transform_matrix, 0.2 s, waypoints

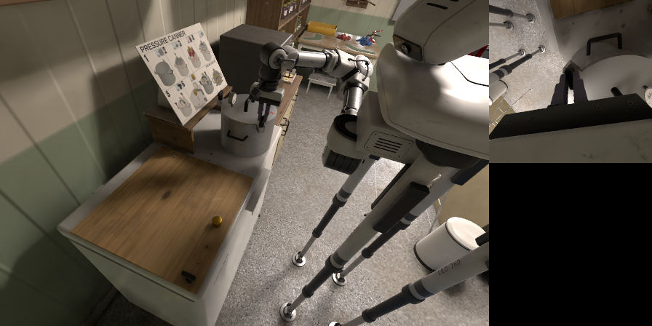R 536 -103 1075, 0 0 -100, 100 3 0, 11. Base. Camera 380 608 1528, 20 -69 -69, -93 -36 9
matrix: -0.030 1.000 -0.001 0.536 1.000 0.030 0.002 -0.103 0.002 -0.001 -1.000 1.075; gripper: 0.011
base: 0.000 0.000 0.000

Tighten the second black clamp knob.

matrix: -0.009 1.000 -0.001 0.536 1.000 0.009 0.002 -0.103 0.002 -0.001 -1.000 1.075; gripper: 0.000
